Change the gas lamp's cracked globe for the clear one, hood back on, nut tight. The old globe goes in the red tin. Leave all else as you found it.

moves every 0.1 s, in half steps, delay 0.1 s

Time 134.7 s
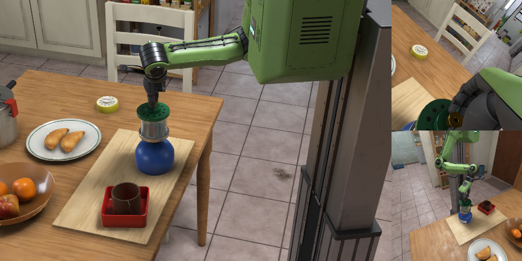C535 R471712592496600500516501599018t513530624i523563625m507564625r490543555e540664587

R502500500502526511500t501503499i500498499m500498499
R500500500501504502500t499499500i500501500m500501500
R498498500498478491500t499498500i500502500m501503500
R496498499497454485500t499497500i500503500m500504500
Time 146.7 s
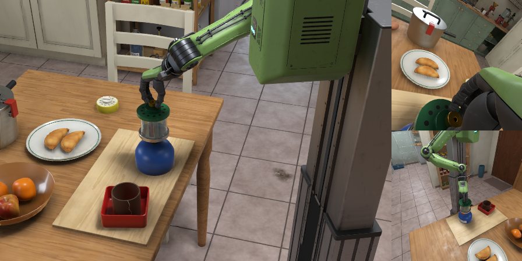C535 R472713592497600503438496579018t514530624i524564625m506563625r490541558e554647603

R496498501495590497500t503512497i498493498m500494498
R497498503496592501500r500501499
R499498504497592503500
R500498502500582508500
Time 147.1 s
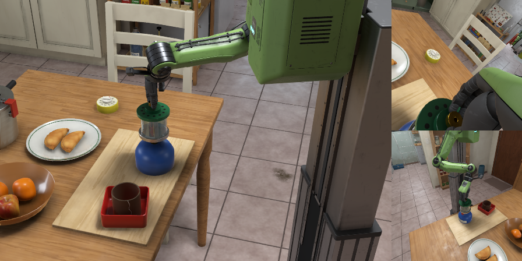C535 R471713592498600499501501600018t514530624i523564625m506563625r490542556e543662589

R501500502503562515500
R501500504503540513500t502505499i500496499m500497499
R501498504502518507500t500499500i500499500m500499500
R499498504500492498500t500499500i500502500m500502500
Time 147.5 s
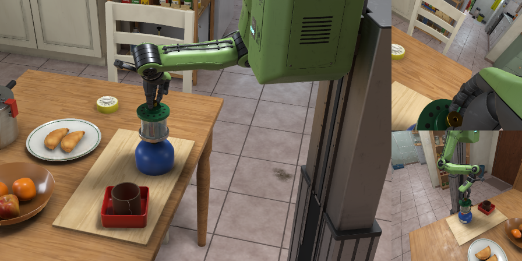C535 R471712592491600502533501594019t514530624i524564625m506563625r490543556e539664585

R497500503499466487500t500498500i500503500m500503500
R495500503500438484500t500497500i500504500m500504500
R500500502501412488500t500495500i500504500m500505500r500499502
R502500500505398495500m500504500r500499505
